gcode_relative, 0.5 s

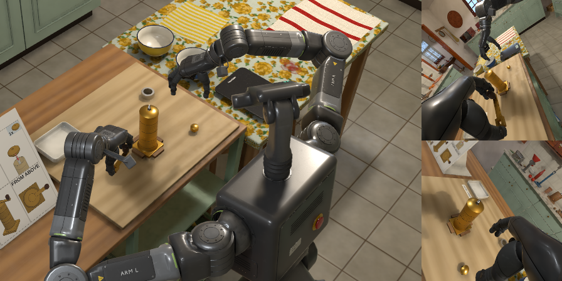R 460 -225 190, 1 0 -100, 85 52 1, 79, tips 15 0 125, 24 94 126, 7 94 125, -10 41 66, -21 39 59. L 403 137 240, 6 -20 -98, -29 93 -21, 68, tips 16 -6 125, 25 -94 125, 6 -85 125, -10 -43 56, -22 -42 51. Base. Camera -418 1008 1571, 37 -58 -72, -78 -61 9

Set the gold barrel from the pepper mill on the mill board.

T1 G91 G1 X43.3 Y106.0 Z16.5 A0.2 B0.0 C-14.6 S78.4
T2 G91 G1 X0.0 Y0.5 Z0.0 A0.0 B0.0 C0.0 S53.4
